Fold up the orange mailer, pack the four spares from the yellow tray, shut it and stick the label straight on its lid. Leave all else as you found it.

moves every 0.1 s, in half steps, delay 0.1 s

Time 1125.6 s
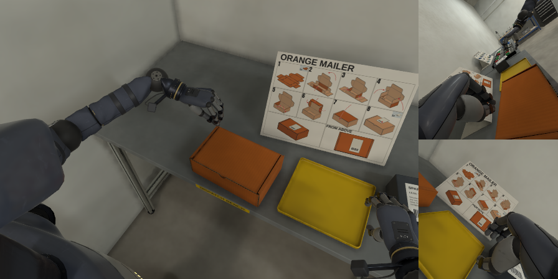C551 R590676325508586551513448585043t515518625i521576625m504577625r488576622l473579610e570617208 L494667404547587484418550529000t515457624i521447626m504449625r487449622l473447609e389645375

R523506487508502498500e490524485
R525508484507502499500e491522488
R525504488510500499500
R527506485510500499500r500498500l500498500
R549510472517500498500t500505500i500498500m500499500
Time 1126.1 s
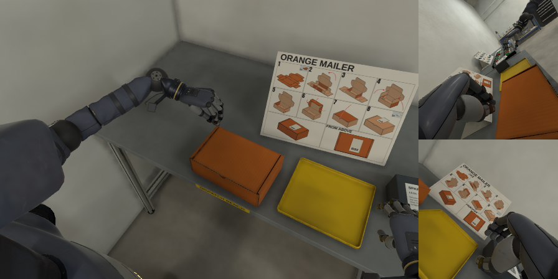C551 R596677322509581558512441580043t515518624i521576625m504576625r488576622l473578610e568622205 L494667404547587484418550529000t515457624i521447626m504449625r487449622l473447609e389645375

R578514458527500497500t500503500i500497500m500497500r500497500
R592520450531502497500t500503500i500499500m500499500l500497500
R592522450531502494500t500508499i500496500m500497500r500497500l500496500
R581520456528500495500t500501500i501500500m500499500
R565516465523500496500t500506499i500496500m500497500
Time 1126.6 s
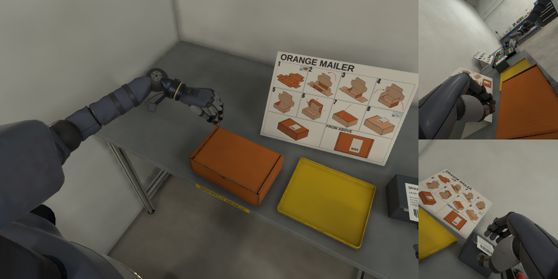C551 R617680311512564576510423563033t515525624i521572625m504573625r488572622l473574609e565634205 L494667403547587484418550529000t515457624i521447626m504449625r487449622l473447609e389645375

R537508482513500498500t500498500i500498500 Lt501496499
R513502493t500504500
Rt500497501
hold
hold
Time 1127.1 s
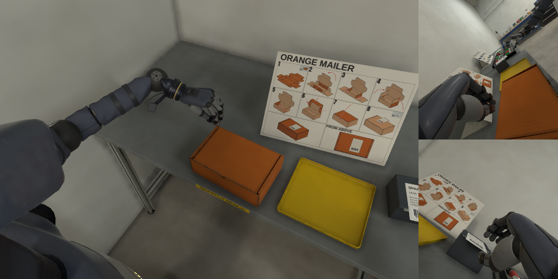C551 R624682308513558581509418557030t515525624i521570625m504571625r488571622l473573609e564642209 L494667404547587484418550529000t515457625i521447626m504449625r487449622l473447609e389645375

hold
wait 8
Lt500497499
R501502503
R509518525502500501500
R518538558
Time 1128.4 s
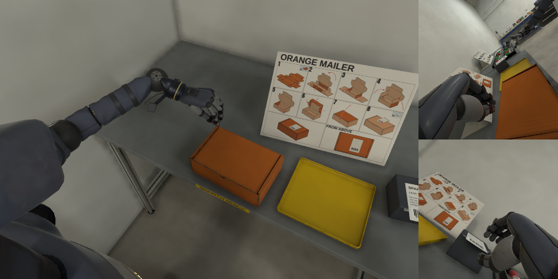C551 R624682308513558581509418557032t515523625i521570625m504571625r488571622l473573609e564642209 L494667403547587484418550529000t514457625i521447626m504449625r487449622l473447609e389645375

R520534575
R519518572
R516506554498500499500
R510500540
R506498522
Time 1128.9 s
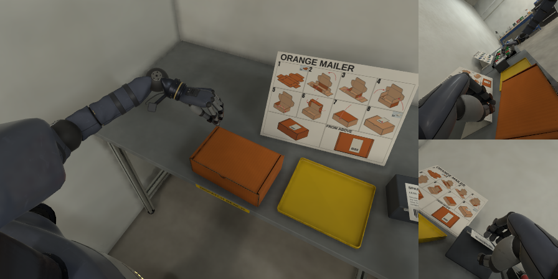C551 R629688325512558581509418557032t515523625i521570625m504571625r488571622l473573609e566651227 L494667404547587484418550529000t514457625i521447626m504449625r487449622l473447609e389645375

hold
R500500500500500500500
R498500499t500504500i500498500m500497500r500497500l500498500
Rt500504499i500499500m500499500r500496500l500496500
Rt500508498i500497499m500498499
Rt500501500i501500500m499500500 Lt501496499
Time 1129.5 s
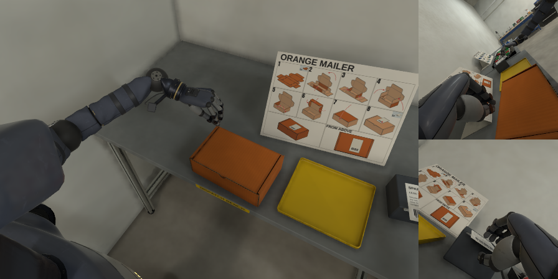C551 R629688327512557581509418557028t515526625i521569625m504569625r488569622l473571610e566651230 L494667404547587484418550529000t514457625i521447626m504449625r487449622l473447609e389645375

Rt500503500i500499500m500499500
Rt500506499i500497500m500498500
Rt500500501i500500501m500499500r500498500l500498500
Rt500501500i500497500m500496500r500496500l500496500
Rt500499501i500496500m500496500
